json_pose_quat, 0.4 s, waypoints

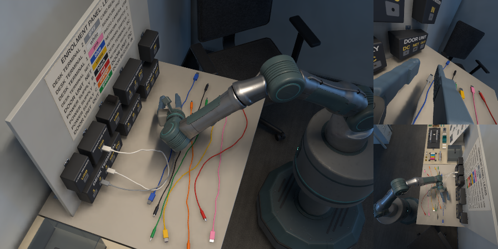R 633 253 112, 50 -78 -38, -81 -57 10, 36. Base. Camera 117 1003 1254, 30 -48 -82, -86 -52 -1
{"arm": {"position": [0.633, 0.253, 0.112], "rotation": [0.293, 0.750, -0.358, 0.472], "gripper": 0.036}, "base": [0.000, 0.000, 0.000]}

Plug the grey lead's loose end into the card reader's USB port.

{"arm": {"position": [0.642, 0.200, 0.057], "rotation": [0.352, 0.705, -0.428, 0.443]}}
